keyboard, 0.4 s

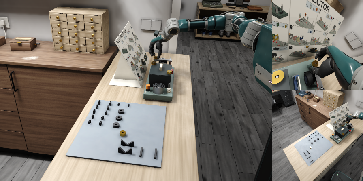R 129 565 1450, -1 100 0, -61 0 80, 32, tips 15 23 124, 24 70 125, 6 70 125, -10 41 66, -21 39 59. Base. Camera 695, 1 49 87, 100 -2 0

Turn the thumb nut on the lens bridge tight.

> x10 thumb 0 6 0 index 0 -6 0 middle 0 -7 0
